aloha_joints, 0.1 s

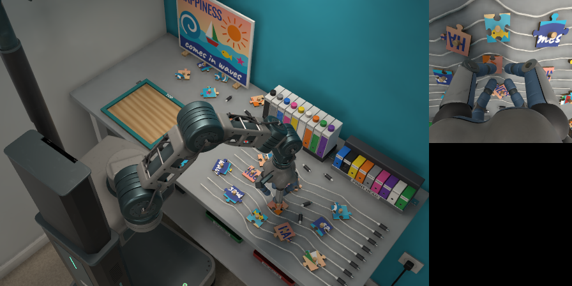R joints 123 -88 34 93 0 53 -70, 322 -380 64, 0 0 -100, 81 58 0, 30, tips 0 -24 157, 25 0 158, 0 24 157, -24 0 158. Torso joints 564. Base. Camera -429 -682 1270, 51 37 -77, 60 -80 1
[2.139, -1.542, 0.598, 1.629, 0.002, 0.917, -1.222, 0.18, 0.000, -0.024, 0.157, 0.025, 0.000, 0.158, 0.000, 0.024, 0.157, -0.024, 0.000, 0.158, 0.564, 0.000, 0.000, 0.000]

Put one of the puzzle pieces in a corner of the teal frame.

[2.138, -1.528, 0.608, 1.623, 0.002, 0.913, -1.228, 0.19, 0.000, -0.024, 0.157, 0.024, 0.000, 0.158, 0.000, 0.025, 0.158, -0.024, 0.000, 0.158, 0.564, 0.000, 0.000, 0.000]
